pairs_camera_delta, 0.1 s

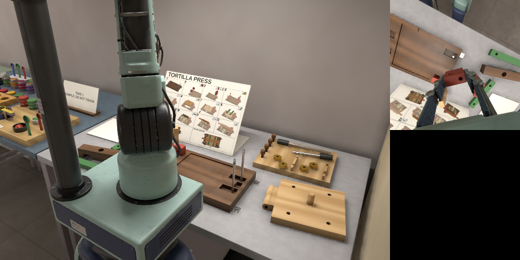R -144 -4 1088, 0 89 46, -99 8 -14, 53. Base. Camera 1500, 0 -89 -45

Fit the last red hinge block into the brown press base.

position x=+6 y=+16 z=-20 rotation rx=+0.1 ry=+16.5 rz=+8.5 grip=-10
